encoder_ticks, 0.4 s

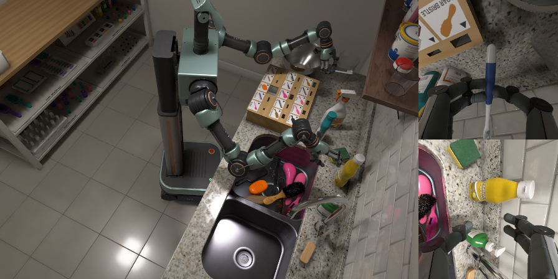R joints 36 33 109 20 -98 22, 633 -424 1101, 69 -22 -69, 65 -23 72, 54, tips 0 -36 146, 12 35 146, -12 35 146. L joints 67 -3 60 15 -100 -129, 750 142 1099, 42 -29 -86, 71 69 11, 7, tips 0 14 129, 12 -10 130, -12 -9 130. Torso joints 687. Base. Camera 94 -1052 2193, 1 55 -84, 100 3 4
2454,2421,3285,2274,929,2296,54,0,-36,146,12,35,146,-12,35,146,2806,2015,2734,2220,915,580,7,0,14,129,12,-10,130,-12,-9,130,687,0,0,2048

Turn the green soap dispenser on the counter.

2678,2326,2950,2037,804,1915,54,0,-36,146,12,34,146,-12,34,146,2811,2006,2726,2193,935,573,0,0,-1,119,12,0,126,-12,2,124,687,0,0,2048
